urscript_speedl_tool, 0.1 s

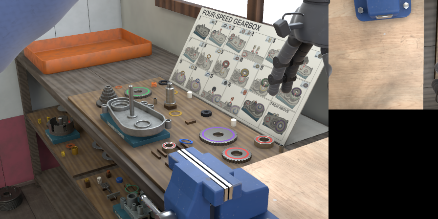R 252 318 753, 0 100 0, -35 0 94, 152, tips 0 -92 177, 15 90 178, -15 90 178. Base. Camera 597, -1 40 92, 100 2 0

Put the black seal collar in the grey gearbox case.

speedl(in_tool([-0.002, 0.001, 0.006, -0.01, 0.00, 0.00]), a=5)
rq_move(0)
set_thumb([0.000, 0.000, 0.000])
set_index([0.000, 0.000, 0.000])
set_middle([0.000, 0.000, 0.000])
set_base([0.000, 0.000, 0.00])
